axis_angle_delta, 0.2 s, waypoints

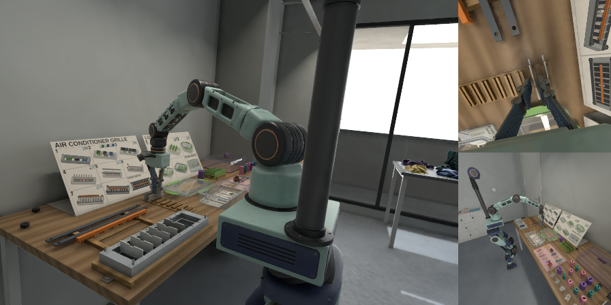R 643 -240 807, 1 0 -100, 100 -2 1, 17. Base. Camera -138 610 1211, 44 -88 -17, -88 -46 8

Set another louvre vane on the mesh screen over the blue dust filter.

position: 0.0 0.0 -0.4; rotation: -0.44 -0.76 0.48 0.4
base: 0.0 0.0 0.0
